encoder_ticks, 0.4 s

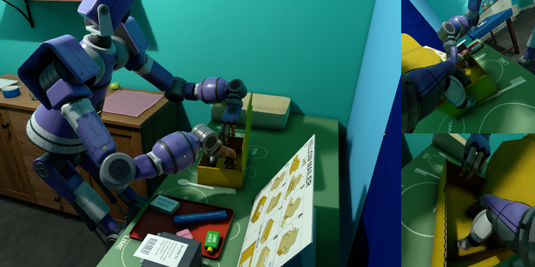R joints 64 23 -53 94 49 -62 -12, 498 15 776, 1 0 -100, 49 87 1, 71, tips 15 3 124, 23 88 125, 6 90 125, -10 41 65. L joints 56 33 -17 82 87 -91 -76, 484 181 821, -1 -22 -98, 2 98 -22, 29, tips 15 -25 124, 24 -69 125, 7 -69 125, -10 -41 69. Torso joints 413. Base. Camera 679 -955 1461, -23 85 -47, 97 25 -2
2776,2308,1448,3112,2605,1341,1914,71,15,3,124,23,88,125,6,90,125,-10,41,65,2681,2425,1853,2980,3034,1008,1187,29,15,-25,124,24,-69,125,7,-69,125,-10,-41,69,413,0,0,2048

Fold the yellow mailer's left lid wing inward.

2768,2306,1443,3095,2606,1351,1903,68,15,5,124,23,89,125,6,89,126,-10,41,65,2651,2468,1912,3108,3012,1055,1405,29,16,-25,124,24,-68,125,7,-69,125,-10,-41,67,412,0,0,2048
